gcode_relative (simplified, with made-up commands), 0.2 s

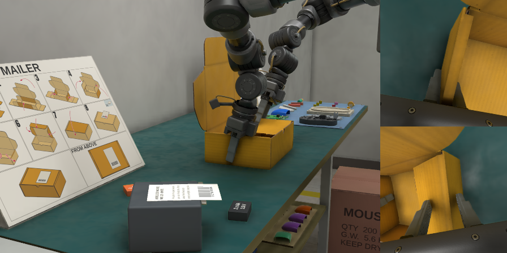R 482 -182 84, 26 38 -89, 7 -92 -37, 45. L 492 60 25, 26 0 -97, -3 -100 0, 10. Base. Camera 87 1289 379, 39 -90 -20, -92 -39 -1

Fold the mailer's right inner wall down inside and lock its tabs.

T1 G91 G1 X1.2 Y2.5 Z-13.4 A-7.7 B0.1 C-2.5 S44.6
T2 G91 G1 X0.0 Y0.0 Z0.0 A0.0 B0.0 C0.0 S7.3
